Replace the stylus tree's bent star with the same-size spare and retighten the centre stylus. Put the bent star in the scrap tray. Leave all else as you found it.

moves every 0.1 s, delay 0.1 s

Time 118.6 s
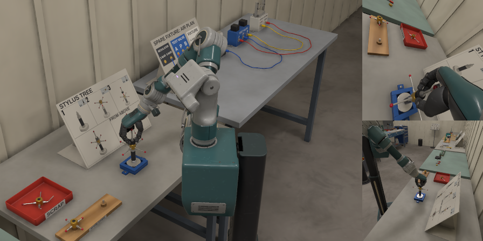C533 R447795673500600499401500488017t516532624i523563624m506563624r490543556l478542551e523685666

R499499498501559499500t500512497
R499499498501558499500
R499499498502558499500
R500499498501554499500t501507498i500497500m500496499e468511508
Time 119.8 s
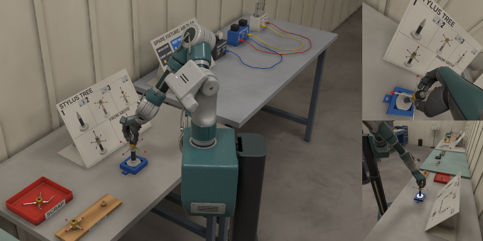C533 R447794673500600500431500572025t515528624i523567625m506568625r490542556l478541551e515681664

R502500498500440500500m501502500r500499504
R501500498500440501500t500499500r500500503l500500502
R501500499499441501500r500500502l500500502e507523516
R501500500499441500500r500500502
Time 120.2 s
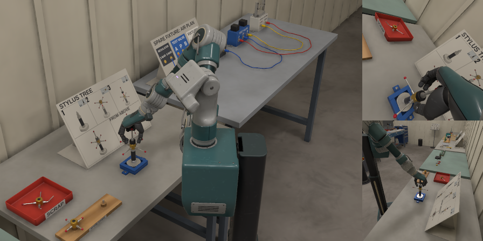C533 R447794673500600500400500499035t515522624i523572625m506572625r490540562l479539556e522683665

R502500500499441500500r500500502l500500502
R501500499499440500500r500500502l500500502
R500500499499440500500r500500502
R500500500499441500500r500500502l501500502
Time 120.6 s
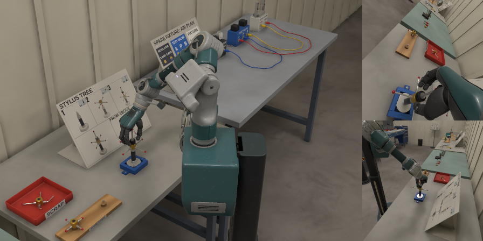C533 R447794673500600500433500426035t515522624i523572625m507572625r490540564l478539558e520694672

R500500500499441500500
R500499500499445500500
R500499500500454500500e485547512
R501499500500462500500
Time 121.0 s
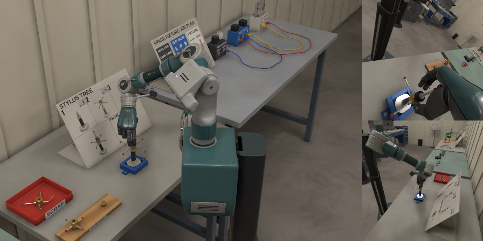C533 R447795673500600500507500400035t515522624i523572625m507572625r490540566l479539560e511709678

R502499500500465500500e482520503
R502499500500460500500
R501498498500452500500
R500499497499445500500
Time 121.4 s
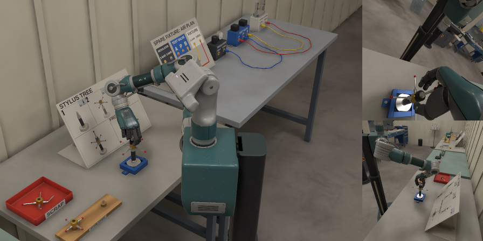C533 R447795674500600500557500418035t515522624i523572625m507572625r490540566l479539560e504717680

R500499498499442499500
R501499499499442500500
R502498499500442500500t500501500m500499500
R502498499500449500500t500506500i500495500m500494500
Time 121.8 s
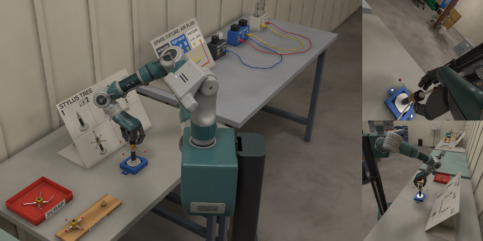C533 R447795673500600500598500483035t515522624i523572625m507572625r490540566l479539560e492709675

R501499499500460500500t500512500i500490500m500488500
R500499499500477500500i500490500
R500499499500490500500t500501499i500502500m500501499l500500499
R501500499t500504498i500503500m499501499r500500498l500500498
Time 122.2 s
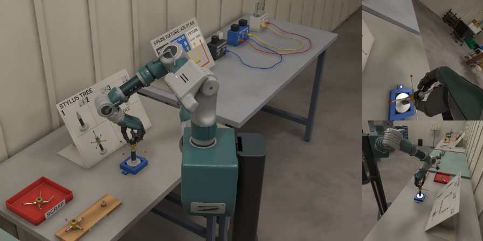C533 R447794673500600500592500539019t515529625i524563625m507563626r490540566l479539560e492705674

Rt501510496i499500499m499499498r500500497l500500497
Rt501511497i499496499m500496499r500500497
Rt501511497i500495499m500494498r500500497l501501497
R502499499500505500500i500495499r500500497
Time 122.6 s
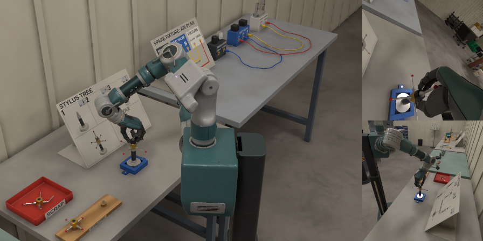C533 R447795673500600500591500541018t516532623i523565625m506565624r490540563l479539557e492705674

R502499499500516500500m500494498r500500497l501501498
R502499499500531500500m500494498r500500497l500500498
R501500499501547500500m500494498l500500498
R501500499501557500500t501511497r500501497l500500498e507517507
